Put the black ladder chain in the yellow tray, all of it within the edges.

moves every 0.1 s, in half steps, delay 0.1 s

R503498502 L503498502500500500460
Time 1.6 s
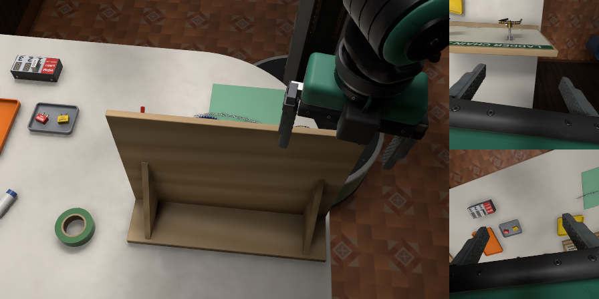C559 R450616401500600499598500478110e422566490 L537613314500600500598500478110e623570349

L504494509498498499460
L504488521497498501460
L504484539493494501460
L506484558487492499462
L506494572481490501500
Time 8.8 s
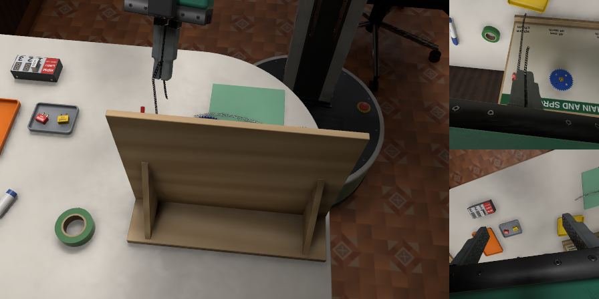C559 R450616401500600499598500478110e423565490 L482624351486579440597500478001e580563369

hold
hold
hold
hold
hold
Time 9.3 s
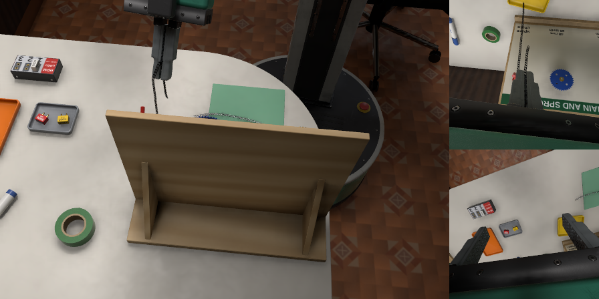C559 R450616401500600499598500478110e423565490 L482624351486579440597500478001e580563369

L503504502
L503514502
L503530502
L502542501
L502554501
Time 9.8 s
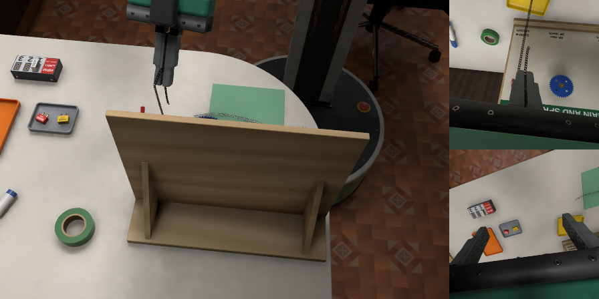C559 R450616401500600499598500478110e423565490 L482628350486579440597500478001e580565368

L503562502
L503568504
L502568501
L502568501
L503568502
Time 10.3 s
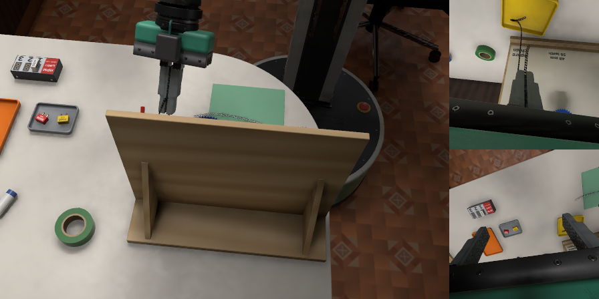C559 R450616401500600499598500478110e423565490 L482646350486579440597500478001e577572366

L503568502
L501566503e487560486
L502566501e488568484
L502566501499500502500e493568484
L502558501e493566487
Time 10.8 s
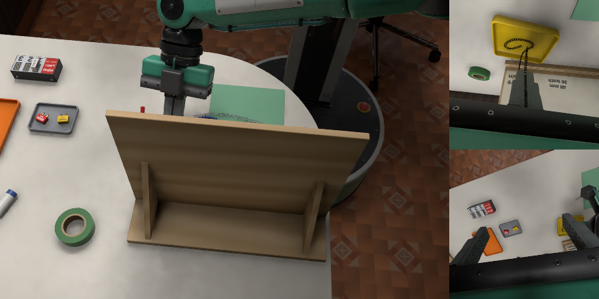C559 R450616401500600499598500478110e423565490 L482665350486579440598500478001e574585363

L503548502e496554491
L503534502e496540495
L502518501e497530496
L502508501e499520497
Le498512499
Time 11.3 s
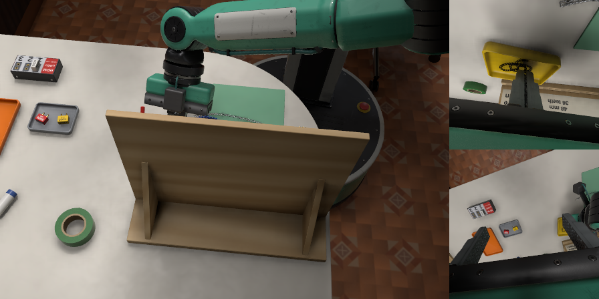C559 R450616401500600499598500478110e423565490 L482675350486579440598500478001e573598361

hold
hold
L502496501500500500519
hold
hold
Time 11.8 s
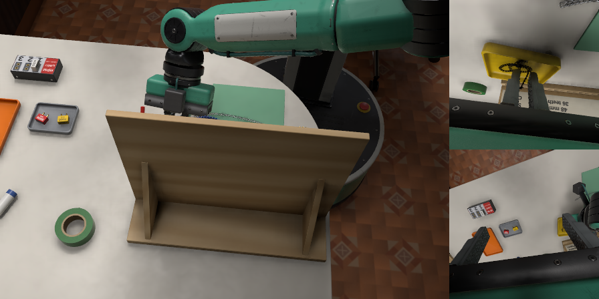C559 R450616401500600499598500478110e422565490 L482675350486579440598500478021e573598361

L503498504
hold
hold
hold
L503490506
L506478517
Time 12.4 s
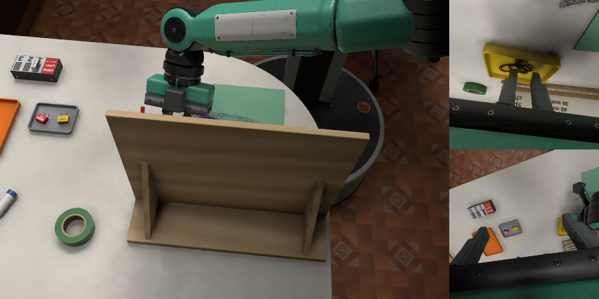C559 R450616401500600499598500478110e423565490 L482675350486579440598500478020e573598361

L510460531
L512444541
L513438546
L513440546
L510454535
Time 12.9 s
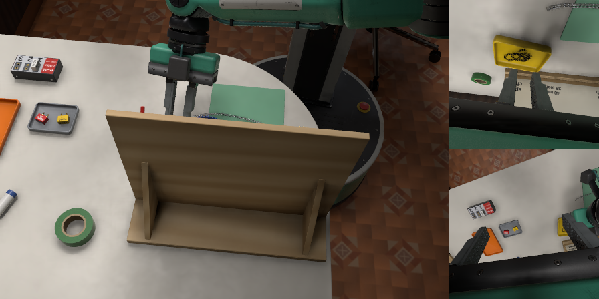C559 R450616401500600499598500478110e422565490 L484663360486579440597501478020e574591361

L506472522
L503486511
hold
L503498502
hold
hold
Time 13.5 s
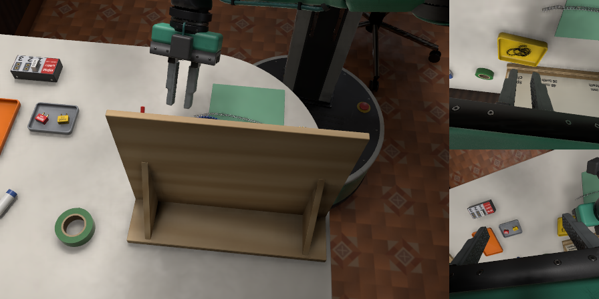C559 R450616401500600499598500478110e423565490 L485658364486579440598500478020e574586362

hold
hold
hold
hold
hold
